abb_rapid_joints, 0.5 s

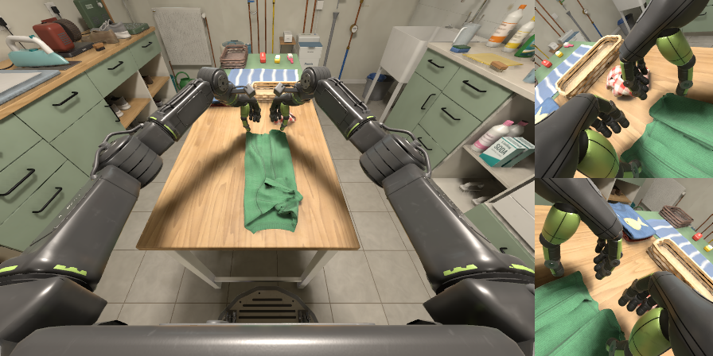R joints 79 8 -56 42 67 -62 0, 703 -42 75, -2 15 -99, 88 47 5, 46, tips 15 16 124, 21 77 125, 4 78 125, -13 78 121, -27 80 109. L joints 79 13 -61 48 69 -61 4, 696 56 76, -1 -15 -99, -88 46 -6, 46, tips 15 -16 124, 21 -77 125, 4 -78 125, -13 -78 121, -28 -80 109. Torso joints 300. Base. Head 0 50. Camera 101 0 464, 64 0 -77, 0 -100 0
T_ROB_R: MoveAbsJ [79.4,8.3,-56.5,41.9,66.5,-62.0,0.2], vmax, fine, tool0;
T_ROB_R: g_MoveTo 46.0;
T_ROB_R: Set_thumb [14.6,16.2,124.3];
T_ROB_R: Set_index [21.1,76.8,125.4];
T_ROB_R: Set_middle [3.9,77.6,125.2];
T_ROB_R: Set_ring [-12.9,78.2,121.4];
T_ROB_R: Set_little [-27.5,80.0,109.5];
T_ROB_L: MoveAbsJ [79.4,13.0,-60.9,48.2,69.5,-61.2,3.5], vmax, fine, tool0;
T_ROB_L: g_MoveTo 46.0;
T_ROB_L: Set_thumb [14.6,-16.4,124.3];
T_ROB_L: Set_index [21.1,-77.2,125.1];
T_ROB_L: Set_middle [4.1,-77.6,125.3];
T_ROB_L: Set_ring [-12.6,-77.9,121.4];
T_ROB_L: Set_little [-28.0,-79.8,109.4];
Set_torso [300.3];
Set_base [0.0,0.0,0.0];
Set_head [-0.1,50.0];

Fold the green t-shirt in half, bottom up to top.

T_ROB_R: MoveAbsJ [78.6,6.9,-56.1,38.0,66.8,-60.0,-2.7], vmax, fine, tool0;
T_ROB_R: g_MoveTo 46.4;
T_ROB_R: Set_thumb [14.7,15.9,124.3];
T_ROB_R: Set_index [21.1,77.0,125.4];
T_ROB_R: Set_middle [3.9,77.8,125.1];
T_ROB_R: Set_ring [-12.9,78.4,121.5];
T_ROB_R: Set_little [-27.4,80.2,109.4];
T_ROB_L: MoveAbsJ [78.6,11.1,-60.6,44.0,69.8,-59.7,0.9], vmax, fine, tool0;
T_ROB_L: g_MoveTo 45.7;
T_ROB_L: Set_thumb [14.8,-17.0,124.3];
T_ROB_L: Set_index [21.1,-77.3,125.1];
T_ROB_L: Set_middle [4.1,-77.7,125.3];
T_ROB_L: Set_ring [-12.6,-78.0,121.5];
T_ROB_L: Set_little [-27.9,-79.1,109.4];
Set_base [-0.1,0.0,0.0];
